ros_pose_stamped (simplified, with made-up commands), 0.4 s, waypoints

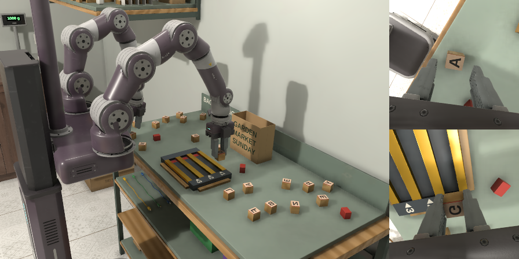R 458 -194 911, 0 -1 -100, 100 -3 0, 29. L 307 261 877, -7 16 -98, 93 38 -1, 52. Base. Camera -264 -1144 1526, 50 77 -40, 84 -53 2
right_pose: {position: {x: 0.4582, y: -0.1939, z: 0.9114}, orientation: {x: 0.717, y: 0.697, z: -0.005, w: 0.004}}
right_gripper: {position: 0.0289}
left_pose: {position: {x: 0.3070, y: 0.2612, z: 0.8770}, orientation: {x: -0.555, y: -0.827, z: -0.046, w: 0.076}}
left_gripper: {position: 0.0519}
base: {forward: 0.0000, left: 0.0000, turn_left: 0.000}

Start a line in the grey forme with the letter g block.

right_pose: {position: {x: 0.4510, y: -0.1775, z: 0.8825}, orientation: {x: 0.709, y: 0.705, z: -0.004, w: -0.004}}
right_gripper: {position: 0.0000}
left_pose: {position: {x: 0.3075, y: 0.2611, z: 0.8768}, orientation: {x: -0.555, y: -0.827, z: -0.047, w: 0.076}}
base: {forward: 0.0000, left: -0.0002, turn_left: 0.000}
